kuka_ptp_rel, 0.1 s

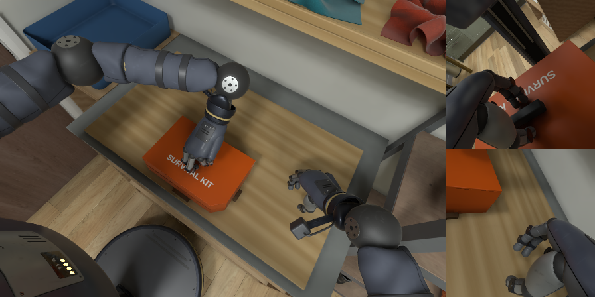R joints 87 77 -97 111 93 -45 -11, 495 -301 99, 1 0 -100, 73 68 1, 37, tips 14 21 124, 24 73 126, 6 73 125, -10 40 66, -21 39 60. L joints 84 3 -88 70 119 -104 -110, 434 -38 113, -1 0 -100, 100 0 -1, 36, tips 15 -21 124, 24 -72 125, 7 -72 125, -10 -41 58, -22 -39 53. Torso joints 646. Base. Camera 254 -207 642, 40 22 -89, 56 -83 4

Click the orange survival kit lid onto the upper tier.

R: PTP_REL {A1 -0.01, A2 0.01, A3 0.00, A4 -0.03, A5 0.04, A6 0.01, A7 -0.05}
R: GRIP(37.9)
L: PTP_REL {A1 0.05, A2 -0.10, A3 0.04, A4 -0.11, A5 0.03, A6 -0.06, A7 0.03}
L: GRIP(68.7)
L: SET_thumb({thumb_x 0.0, thumb_y 1.3, thumb_z 0.0})
L: SET_index({index_x 0.0, index_y -1.9, index_z 0.1})
L: SET_middle({middle_x 0.0, middle_y -2.3, middle_z 0.0})
L: SET_ring({ring_x 0.1, ring_y -0.4, ring_z 2.0})
